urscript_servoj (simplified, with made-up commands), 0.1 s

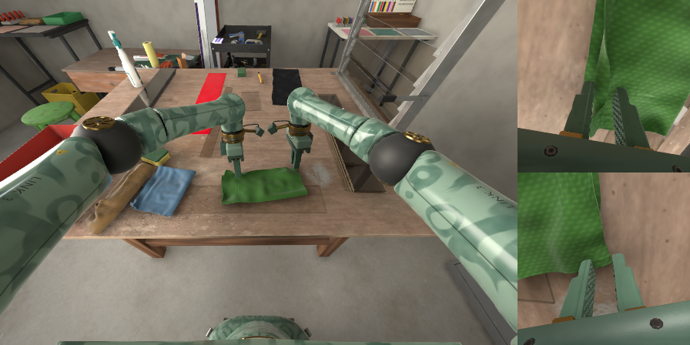R joints 88 6 -81 38 117 -115 -30, 620 -130 30, -18 -3 -98, 97 16 -19, 20. L joints 94 7 -101 49 136 -103 -8, 578 73 30, -25 -3 -97, -96 -15 25, 20. Torso joints 247. Base. Head 0 50. Camera 183 0 497, 64 0 -77, 0 -100 0
right: servoj([1.5338, 0.1072, -1.4115, 0.6561, 2.0501, -2.0044, -0.5317])
right: rq_move(209)
left: servoj([1.6465, 0.1152, -1.7610, 0.8540, 2.3660, -1.8053, -0.1340])
left: rq_move(208)
set_torso([0.247])
set_base([0.000, 0.000, 0.0000])
set_head([0.0022, 0.8728])

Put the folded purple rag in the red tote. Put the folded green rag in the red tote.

right: servoj([1.5410, 0.1529, -1.4099, 0.7540, 2.0307, -1.9774, -0.4963])
left: servoj([1.6573, 0.1634, -1.7606, 0.9219, 2.3048, -1.7514, -0.1382])
